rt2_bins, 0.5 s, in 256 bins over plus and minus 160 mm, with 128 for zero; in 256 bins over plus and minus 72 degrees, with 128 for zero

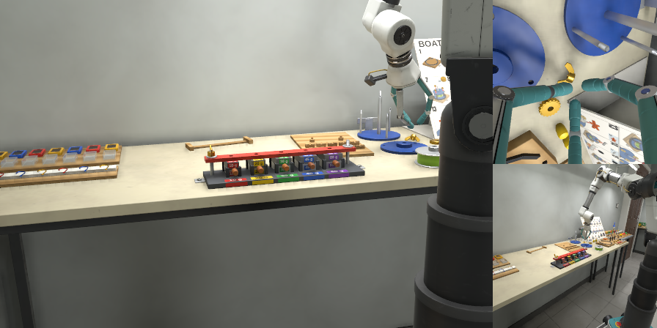R 149 -722 53, -14 -50 -85, -22 -82 52, 16, tips 0 -10 198, 15 8 199, -15 9 200. Base. Camera 25 737 342, 37 -89 -27, -92 -38 -3

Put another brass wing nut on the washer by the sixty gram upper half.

0 128 116 115 148 122 137 228 128 128 128 128 128 128 128 128 128 128 128 128
